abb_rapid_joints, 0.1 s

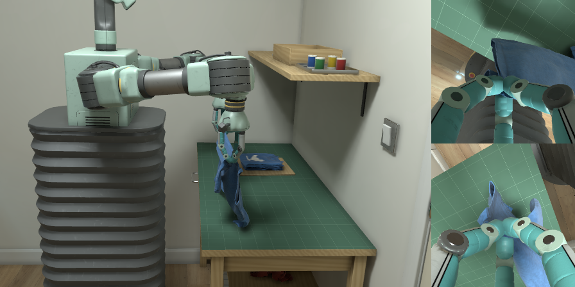R joints 101 31 -102 119 -114 96 114, 414 -107 269, 0 0 -100, -55 84 0, 0, tips 0 -5 147, 6 2 148, -7 6 146. L joints 89 51 -87 124 -126 113 7, 413 224 268, 1 0 -100, 88 -48 1, 0, tips 0 7 146, 5 -3 148, -10 -5 146. Torso joints 449. Base. Camera 277 -1345 672, 6 96 -28, 100 -6 3
T_ROB_R: MoveAbsJ [101.1,31.1,-101.6,119.4,-114.1,96.4,114.5], vmax, fine, tool0;
T_ROB_R: g_MoveTo 0.0;
T_ROB_R: Set_thumb [0.0,-5.4,147.3];
T_ROB_R: Set_index [6.4,2.4,148.2];
T_ROB_R: Set_middle [-7.5,6.4,145.9];
T_ROB_L: MoveAbsJ [89.3,50.8,-86.6,123.6,-126.4,112.8,7.0], vmax, fine, tool0;
T_ROB_L: g_MoveTo 0.4;
T_ROB_L: Set_thumb [0.0,7.4,146.2];
T_ROB_L: Set_index [5.3,-3.2,147.6];
T_ROB_L: Set_middle [-9.9,-5.1,146.2];
Set_torso [448.9];
Set_base [0.0,0.0,0.0];

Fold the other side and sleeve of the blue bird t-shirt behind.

T_ROB_R: MoveAbsJ [104.1,29.9,-99.0,120.1,-111.0,99.0,115.0], vmax, fine, tool0;
T_ROB_R: g_MoveTo 36.7;
T_ROB_R: Set_thumb [0.0,21.1,128.0];
T_ROB_R: Set_index [-28.3,-16.4,117.1];
T_ROB_R: Set_middle [22.0,-12.8,121.0];
T_ROB_L: MoveAbsJ [93.4,52.9,-85.5,124.9,-123.4,116.0,4.8], vmax, fine, tool0;
T_ROB_L: g_MoveTo 31.5;
T_ROB_L: Set_thumb [0.0,-16.8,129.7];
T_ROB_L: Set_index [-25.7,14.9,118.6];
T_ROB_L: Set_middle [21.8,12.6,120.7];
